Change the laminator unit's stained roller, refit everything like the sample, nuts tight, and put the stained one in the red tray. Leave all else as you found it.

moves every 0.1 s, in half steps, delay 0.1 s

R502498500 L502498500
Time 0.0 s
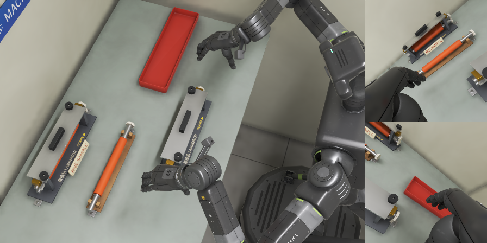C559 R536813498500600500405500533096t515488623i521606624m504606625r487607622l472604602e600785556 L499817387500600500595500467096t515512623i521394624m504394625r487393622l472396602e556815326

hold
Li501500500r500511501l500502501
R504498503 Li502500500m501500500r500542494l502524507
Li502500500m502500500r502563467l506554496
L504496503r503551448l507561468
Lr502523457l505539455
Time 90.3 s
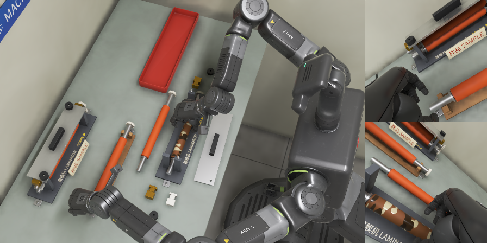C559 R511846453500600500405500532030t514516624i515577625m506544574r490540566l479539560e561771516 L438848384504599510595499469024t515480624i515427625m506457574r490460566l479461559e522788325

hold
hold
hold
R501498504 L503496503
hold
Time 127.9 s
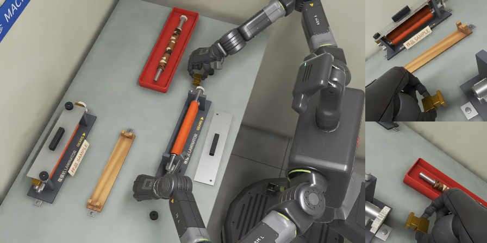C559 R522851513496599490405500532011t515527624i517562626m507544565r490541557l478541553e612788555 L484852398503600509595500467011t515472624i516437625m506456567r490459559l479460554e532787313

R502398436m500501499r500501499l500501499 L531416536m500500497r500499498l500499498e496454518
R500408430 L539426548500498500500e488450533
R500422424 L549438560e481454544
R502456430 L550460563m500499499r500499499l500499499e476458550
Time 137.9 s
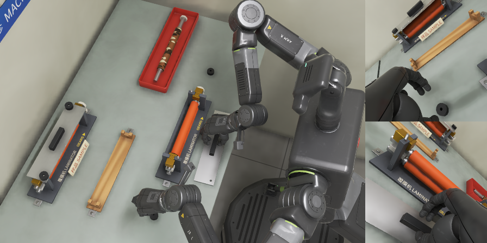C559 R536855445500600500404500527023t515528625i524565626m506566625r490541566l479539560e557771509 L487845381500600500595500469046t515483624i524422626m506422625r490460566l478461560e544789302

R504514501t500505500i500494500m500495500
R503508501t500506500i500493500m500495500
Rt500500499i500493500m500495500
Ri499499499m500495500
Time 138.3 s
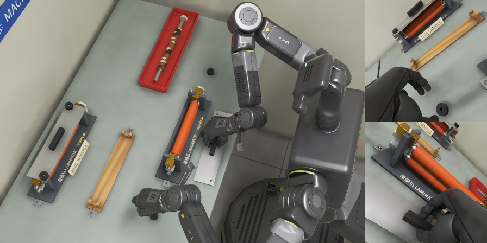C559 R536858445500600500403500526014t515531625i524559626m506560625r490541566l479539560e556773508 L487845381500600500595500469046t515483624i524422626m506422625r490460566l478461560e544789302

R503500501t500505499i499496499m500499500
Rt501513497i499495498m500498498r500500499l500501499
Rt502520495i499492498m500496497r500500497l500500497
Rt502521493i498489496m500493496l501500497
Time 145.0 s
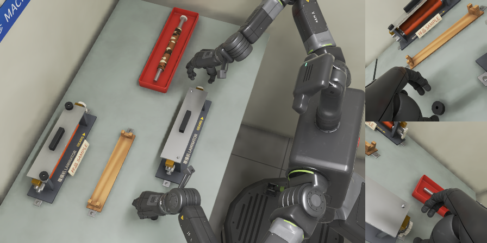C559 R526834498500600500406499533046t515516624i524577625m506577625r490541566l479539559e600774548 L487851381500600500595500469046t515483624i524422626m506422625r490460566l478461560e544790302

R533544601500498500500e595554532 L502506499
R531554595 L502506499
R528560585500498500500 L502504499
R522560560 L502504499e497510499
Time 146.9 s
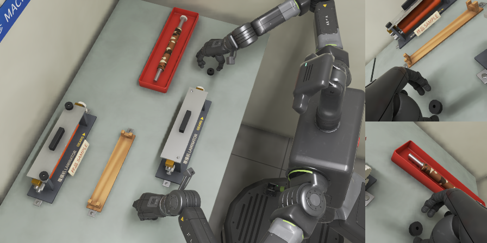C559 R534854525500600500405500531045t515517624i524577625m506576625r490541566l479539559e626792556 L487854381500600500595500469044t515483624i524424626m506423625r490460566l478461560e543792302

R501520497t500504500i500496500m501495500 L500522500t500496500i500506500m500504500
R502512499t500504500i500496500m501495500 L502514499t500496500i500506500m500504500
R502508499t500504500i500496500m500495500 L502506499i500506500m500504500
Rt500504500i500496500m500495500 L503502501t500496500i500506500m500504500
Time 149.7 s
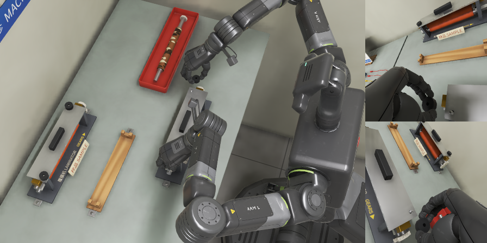C559 R519829491501600501405501468020t515528625i524562625m506564625r490542556l478542551e602776549 L502829415499600500595501532020t515473624i524439625m507436625r490457555l478458551e520766346

R492514477 L513516519501494497500
L504508505502498499500
R501500497500500500500
L501498497
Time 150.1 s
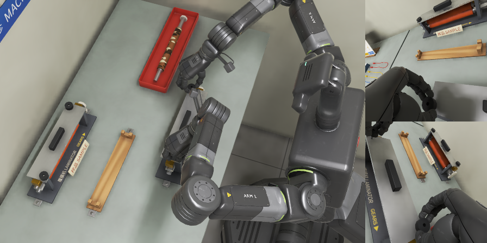C559 R516831485500600500408500461020t515528625i524562625m506564625r490542556l478542551e597776547 L505831421500600500592500539020t515473624i524439625m507436625r490457555l478458551e518765355

R502498499
hold
hold
L501498497
hold
L501498497
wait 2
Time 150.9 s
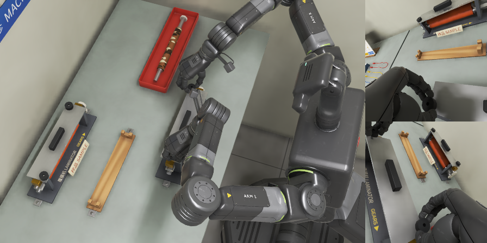C559 R516831485500600500408500461020t515528625i524562625m506564625r490542556l478542551e597776547 L505831421500600500592500539020t515473624i524439625m507436625r490457555l478458551e518766355

hold
R502500499t500513497r500501500 L502500499
R502502499 L502502499
R502504499 L502504499
R501506497 L502504499
R501506497 L501506497
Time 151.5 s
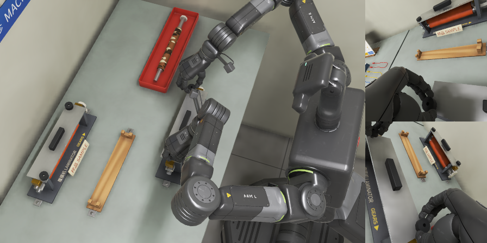C559 R516832485500600500408500461020t515528625i524562625m506564625r490543556l478542551e597776547 L505832421500600500592500539020t515473624i524439625m507436625r490457555l478458551e518766355

R503504497 L501504497t502487497i498508497
R501502497 L501504497
R502502499 L502504499
R502504499 L502504499
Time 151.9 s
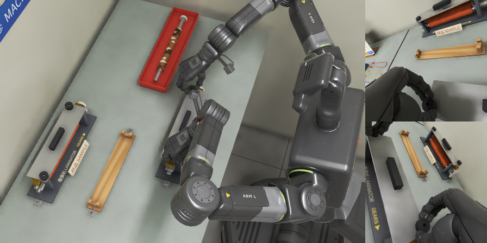C559 R516833485500600500408500461020t515528625i524562625m506564625r490543556l478542551e597776547 L505833421500600500592500539020t515473624i524439625m507436625r490457555l478458551e517767355

hold
hold
R504498499500504500500t501516495i498492497m500492497 L504500499500504500500t503484496m499506498
R504500499500508500500t501520494i498490497m500490496 L506500498500508500500t503480494i498510497m499508497
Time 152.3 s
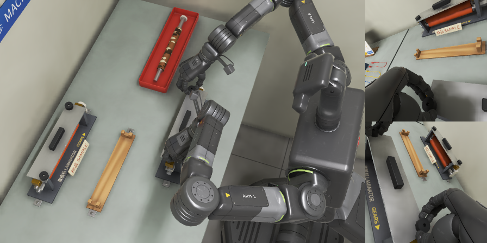C559 R516834485500600500408500461020t515528625i524562625m506564625r490543556l478542551e597777548 L505834421500600500592500539020t515473624i524439625m507436625r490457555l478458551e517767355

R504500499500516500500 L506500498500516500500i498511496
R504498499500526500500 L504500499500526500500
R504498499502552499500t503519494i498490496 L504498499500552500500
R502498499502576499500 L506498498500576500500e515516424
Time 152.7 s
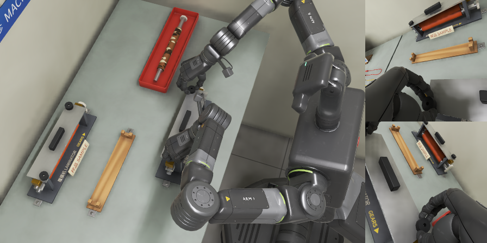C559 R516834485500600500403500475020t513529624i524562625m506564626r490543556l478542551e596776547 L506834421500600500597500525019t516472624i524438625m506436625r490457555l478458551e518767352

R501498497502596499500 L505498496500596500500
R501496497500610500500 L505498496500608500500
R499496498500610500500 L505498496500610500500t500482495i498513496e535542396
R500496500500602500500 L505498496500602500500e535530421
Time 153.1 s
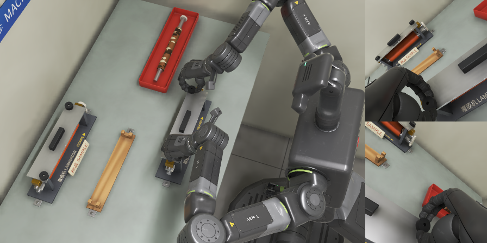C559 R516834485500600500409500542020t514529624i523563625m506564626r490543556l478542551e587769539 L506834421500600499591500458019t517471624i524438625m506436625r490457555l478458551e521773334

R502496499502594499500 L505498496502594499500
R502498499502588499500 L503498497502588499500
R502498499502584499500e449490441 L503498495502584499500e509526476
R502496499500582500500 L503498497500582500500
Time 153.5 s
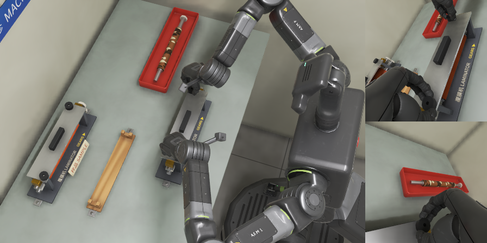C559 R516834485500600500454500589020t514529624i523562625m506564626r490543556l478542551e573765526 L506834421500600500546500411019t516471624i524438626m506435625r490457555l478458551e527780322

R502498499500582500500e462488441 L503498495500582500500e489518506
R502498499500584500500e471476438 L501498496500586500500
R503496501500590500500 L501498496499592498500
R503498501500602500500e466510454 L501498496499602498500
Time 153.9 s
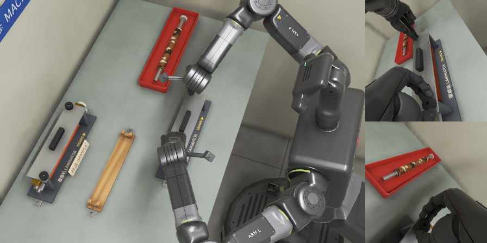C559 R516834486500600500511500599020t514529624i523563625m506564626r490543556l478542551e565762514 L506834420499600500489500401019t515471624i524437626m506435625r490457555l478458551e526784322

R503498501500612500500 L501500496499612498500t500484495i498514495m500511496
R503498501500616500500 L499498496500618500500e453514587
R503498501498618501500 L499498498497620499500
R503498501498616501500 L499498498497618499500
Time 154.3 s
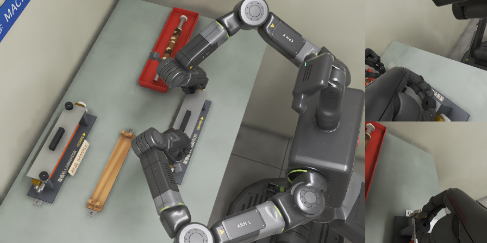C559 R516834486500600500578500562020t514529624i523563625m506564626r490543556l478542551e559765508 L506834420499600501422500437019t514471624i525438626m506435625r490457555l478458551e517789335

R504498501500616500500e500522519 L499498498498618501500e469504605
R504498501500616500500 L499498498498618501500
R504498501500618500500 L498498501498620501500e490472596
R504498501500618500500 L498498501498618501500t503482495i497512496m500510496e502440588
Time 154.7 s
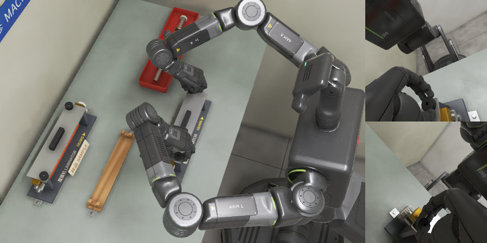C559 R516834486500600500599500485020t514529624i523562625m506564625r490543556l478542551e559770511 L506834420500600501401499515019t513471624i525439625m506436625r490457555l478458551e511790355

R504498499500612500500 L501498502498612501500e515414577
R504498499500600500500e551502565 L501498502498600501500e522420560
R504498499500584500500 L500500500500584500500e515448539
R502500499500562500500 L500500500500562500500
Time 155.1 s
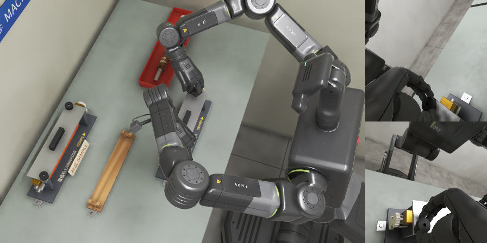C559 R516834486501600500562500421020t514529624i523562625m506564625r490543556l478542551e567770523 L505834420500600500438500578019t514472624i524439625m506436625r490457555l478458551e513776369

R502500499501540502500 L500500500500540500500e507484515
R502500499501520502500e516502516 L500500500500520500500
hold
hold
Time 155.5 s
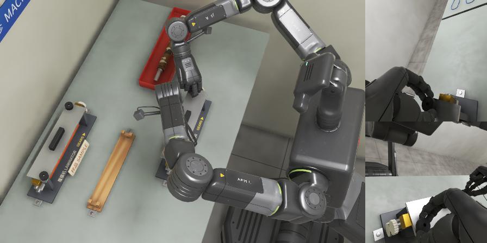C559 R517834486500600500540500408020t514529624i523562625m506564625r490543556l478542551e574768529 L505834420500600500460500592019t514472624i524439625m506436625r490457555l478458551e514771373

L502500499
Rt503516495i499491497m500490496 Lt503484495i498510496m500508497
R502498499500498500500t501507498i500496499m500496498 L502500499500498500500t501493499i499504499m500503499
R502496499500494500500t500499500i500501500m500501500 L502498499500494500500t500501500i500499500m500499500
R503496501500488500500t500499500 L502496499500488500500t500501500i500499500
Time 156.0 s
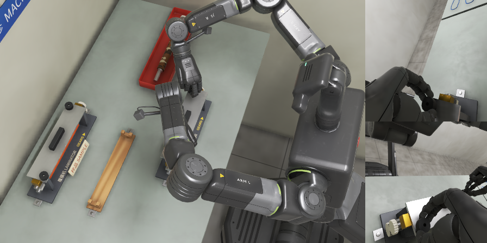C559 R517834486500600500540500409020t514528624i524562625m506564625r490543556l478542551e574769530 L505834420500600500460500591020t514472624i524439625m506436625r490457555l478458551e514772373

R502494499500480500500t500498500i499502500m500502500 L502496499500480500500t500501500i500498500m500498500e501498502
R502494499501450502500t500498500i500502500m500502500 L502496499500450500500t500502500i500498500m500498500
R500494500501412502500t500496500i500504500m500504500 L503494497501412502500t500504500i500495500m500496500e498506473
R499496498502390499500t500495500i500506500m500506499r500500503l500500503 L503494495503390501500t501505500i500491500m500494500r500501502l500501501e498506454
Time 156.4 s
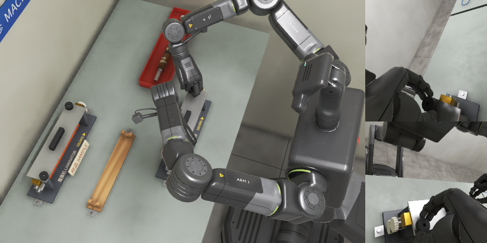C559 R517833486500600500556500417026t514526624i523565625m506568626r490543556l478542551e571770527 L505834420500600499444500583025t514474625i524436626m506433625r490457555l478458551e514772372

R499494496502382499500t501496500i500505500m500504499r500497506l500499504 L503494495502382499500t501503500m500496500r500502506l500502505e502498442
R501492496500382500500t501498500m500502500r500499504l501498506 L503492495502382499500i500496500r500502504l500501504
R501494497500382500500r500497504l501499503 L506492498500382500500r500502507l501501506e505516412
R501496497502382499500r500498503 L506496498502382499500e507534394
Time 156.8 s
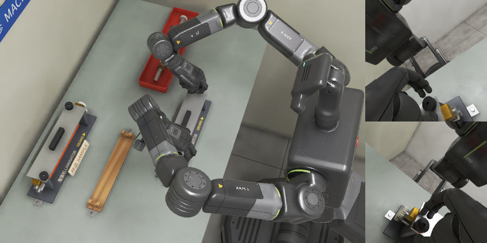C559 R516833486499600499598500483035t515522624i523571625m506572625r490541561l478540555e560772515 L505833420499600500401499517036t515478625i524427626m506428625r490459560l478460554e514772361

R499496498502382499500m500499500r500499503l500500502 L504498499502382499500r500501505l501501504
R501498497502382499500r500500502e506474485 L504498499503382501500r500500502e530516393
R501498497500380500500 L505496503501382502500
R502498499501382502500r500501502e528452503 L505496503501384502500
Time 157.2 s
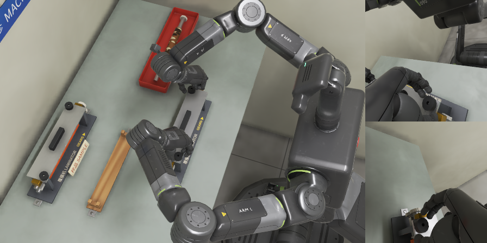C559 R516833486500600500579500561035t515521624i523571625m506572625r490540564l478540558e559768510 L506833419500600499421499439036t515479625i524428626m506428625r490460566l479461559e518776340

R502498499498386501500l500499501 L505496503503386501500
R504496501500398500500e537464524 L505496503503396501500
R504498499500410500500 L506496504502410499500
R503498501500418500500l501500500 L504498505500418500500e540426501
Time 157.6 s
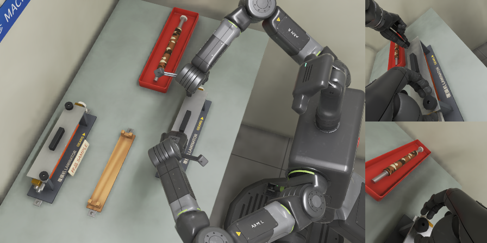C559 R516832485500600500512500599035t515521624i523571625m506572625r490540566l478539559e565760513 L506833420500600500488500401036t515479625i524428626m506428625r490460566l479461559e528771325

R502500499500426500500 L503498503500426500500
R503498501500434500500e530510547 L503496501500432500500e534426527
R504498501500438500500 L503498501500436500500e519452525
R504498499500438500500 L503498503500436500500e503476522
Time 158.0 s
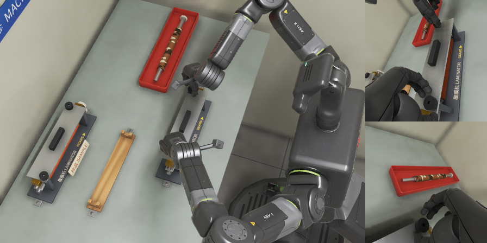C559 R516832485500600500460500592035t515521624i523571625m506572625r490541566l479539559e572759521 L506833420500600500539500408036t515479625i524428626m506428625r490460566l479461559e535756328

R502498499498432501500 L501498504500430500500e486498521
R503500501498424501500 L501500502501420502500e471514526
R504500501498416501500 L499500503501412502500e459520541
R504500501500404500500 L499498504501402502500
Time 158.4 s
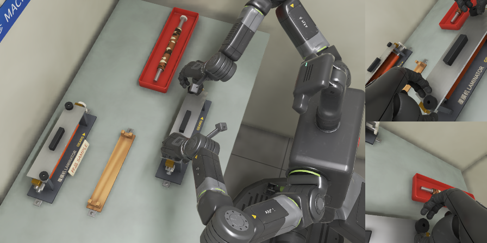C559 R516833485500600500422500562035t515521624i523571625m506572625r490541566l479539559e580762531 L506833420500600499578500438036t515479625i524428626m506428625r490460566l479461559e534755332

R504500501500396500500 L499498504500396500500
R505502503499400503500 L501500502500400500500
R503502503499412503500 L501502502500410500500
R503502501499432503500e528524520 L500502500500430500500
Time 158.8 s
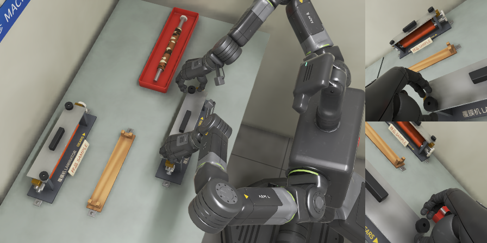C559 R517833485500600500400500498035t515521624i523571625m506572625r490541566l479539559e593771544 L506833421500600500600500502036t515479625i524428626m506428625r490460566l479461559e528752349

R501500497500452500500 L499502498500450500500
R501498497500474500500 L501500496500474500500
hold
hold
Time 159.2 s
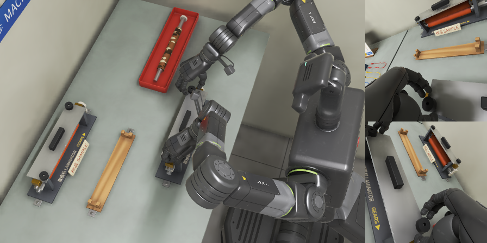C559 R517834485500600500408500462035t515521624i523571625m506572625r490541566l479539559e597775547 L506834421499600500592501538036t515479625i524428626m506428625r490460566l479461559e527750360

hold
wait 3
R503500497
hold
hold
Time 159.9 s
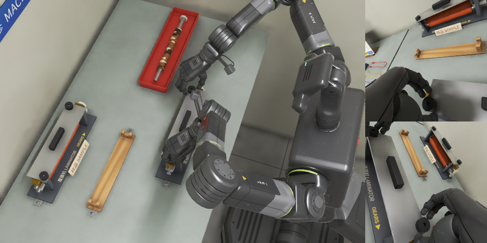C559 R517834485500600500408500462035t515521624i523571625m506572625r490541566l479539559e597775547 L506834421500600500592500539036t515479625i524428626m506428625r490460566l479461559e527750360

hold
R499498498500502500500t500503500i500498500m500497500 L502500499500502500500t500496500i500504500m500503500
R499500498500506500500t500505500i500496500m500495500 L502502499500506500500t500494500i500506500m500505500
R502500499500508500500m500495500 L502500499500508500500i500506500m500505500
R502498499500510500500t500504500i500496500m500495500 L501498497500510500500t500495500i500505500m500505500
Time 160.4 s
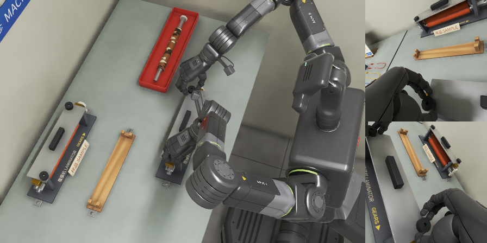C559 R517834485500600500407500464029t515525624i523569625m506568625r490541566l479539559e597775547 L506834421500600500593500536028t515474625i524432626m506432625r490460566l479461559e527750360

R501498497500514500500t500501500i500499500m500499500 L501498497500514500500t501488497i499507498m500506498r500500499l500500499e504496486
R501498497502524499500t501512497i500495499m500494497r500500499l500500499 L503498497502524499500t503473491i498513496m500512495r500500497l500500498
R501498497502550499500t503526491i499489496m499487494r500500497l500500497e479490488 L504496499502550499500t503472489i498513495m499513494l501500497
R501496497500576500500t502521493i499491497m499489495 L503496497500576500500t501476491i498512496m499512495r500500497
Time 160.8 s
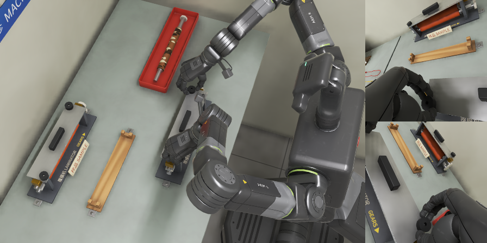C559 R517834485500600500403500477022t515529624i523565625m506566625r490541566l479539559e596774546 L506834421500600500597500523020t516470624i524436625m506434625r490460564l479461558e527750357

R499494496500594500500t502521492i499491497m499488495r500500497l501500497 L503496497501594502500t501480493i498510497m500511496r500500497l501499497e509532398
R497494499500604500500t502524491i498489497m500486494r500500497l501501498 L503496497501602502500t500481493r500500497
R497494499502604499500t502525490l501501498 L503494497500602500500t500484495i499508498m500508497r500500497l500500498
R500494500503594501500t502527489i498488496m500484493r500500497l500500498e433466431 L501496497500594500500t499488496i499507498m500507497r500500497l500500498e515548417
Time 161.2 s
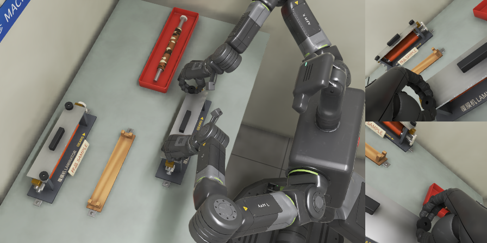C559 R516834485501600499409501542019t516531623i523564624m506566625r490540562l479540555e586769539 L506834421500600499591500458020t516470624i523436625m506434625r490460560l479460555e529756339

R500494500501584502500l500500498 L501496497502584499500t499490497i499506498m500506498l500500498
R501494502500578500500t503529488i498486496m499482493r500500497l500500498 L503494497502578499500t498492498i499505499m500505499r500499498l500499498
R501494502500578500500t502526490i498488496m499483494l500501498 L502494499502578499500m500506498e493564460
R503494501500578500500t502524491i499490497m500485495r499501498 L502496499502578499500t498491498l500499499e480584471
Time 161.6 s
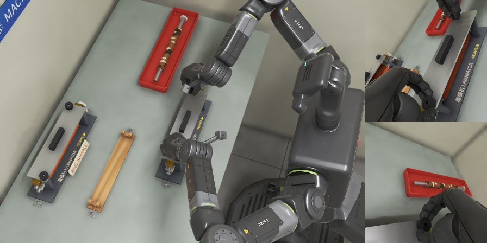C559 R516834485500600500448500585019t516530624i523563625m506565625r491540559l479540553e574764527 L506834420500600499552500414021t516470624i524435625m506433626r491460558l479460552e531766325

R503496501500582500500t501520494i499492498m501488496l500501499 L501496497500580500500t499492498m500505498r499499499l500499499e472594484
R503496501499586498500t500514496i499495499m500491497r500501498l500501499e463492445 L501496497500586500500t499493498i500504499e465588501
R503496501499592498500t500510497i499497499m500492497r500501499e469482437 L501496497499592498500t498495499i500503499m500504499r499498499
R503496501500600500500t499507498i499498499m499494498r500501499e472486440 L501496497499602498500t498496499m500503499r500499500l500500501
